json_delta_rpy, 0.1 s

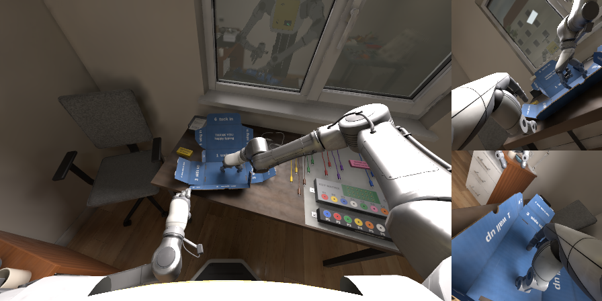R 588 -27 18, 15 1 -99, 3 100 1, 42, tips 12 10 133, 16 88 135, 7 48 74, -11 44 66. L 399 151 97, 67 3 -74, -74 2 -67, 29, tips 13 -19 134, 16 -82 136, 7 -47 80, -11 -43 71. Base. Head 0 49. Camera 128 1 707, 66 0 -75, 0 -100 0

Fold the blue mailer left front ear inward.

{"right": {"grip": 0.26}, "left": {"position": {"x": 1.9, "y": 0.9, "z": -16.9}}}
